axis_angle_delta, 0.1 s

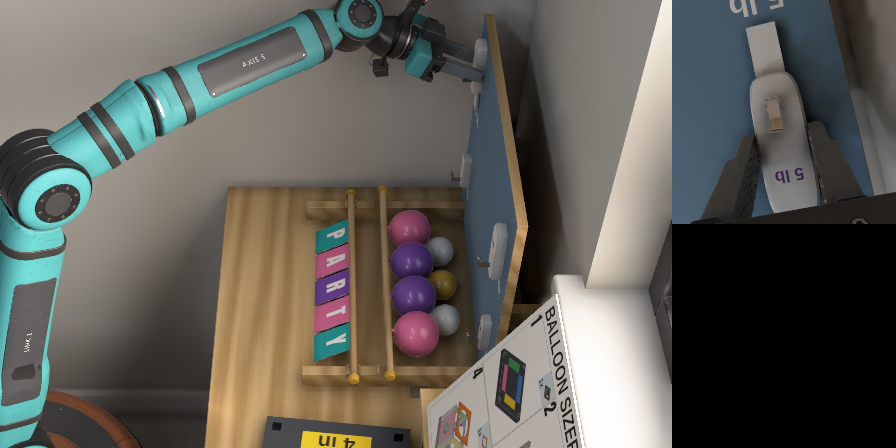R 951 153 1174, 88 -25 -41, 28 96 0, 36. Camera 298 -1176 2358, 20 65 -73, 96 -29 1

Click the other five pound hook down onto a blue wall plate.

position: -0.1 0.0 -1.0; rotation: 0.15 0.91 0.38 0.1; gripper: 0.0
